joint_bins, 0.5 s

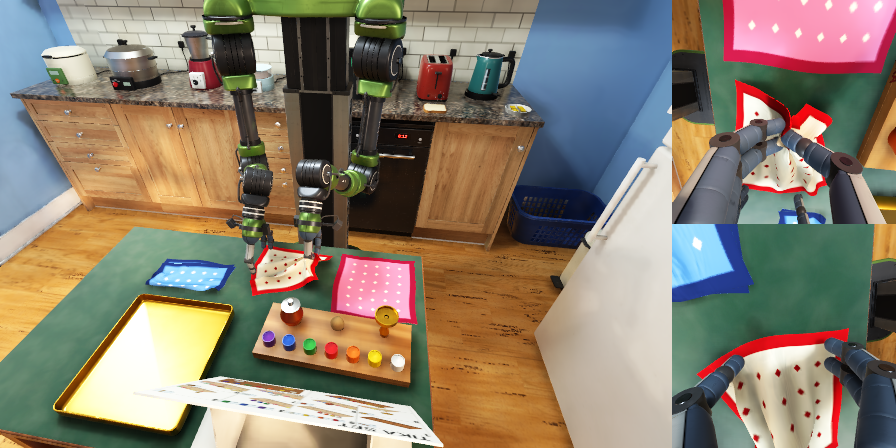R joints -24 1 117 -18 -83 -154, 477 -77 832, -2 0 -100, -100 8 2, 87, tips 0 -53 146, 12 52 147, -12 52 146. L joints -21 4 122 -13 -88 -164, 489 88 876, -1 0 -100, 100 -2 -1, 0, tips 0 5 142, 12 -7 145, -12 -6 145. Torso joints 561. Base. Camera 1143 258 1534, -77 -12 -63, -15 99 0

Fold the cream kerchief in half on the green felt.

128 129 127 129 130 126 161 128 131 128 128 124 128 128 124 128 128 128 128 128 128 128 0 128 128 128 128 128 128 128 128 128 128 128 128 128
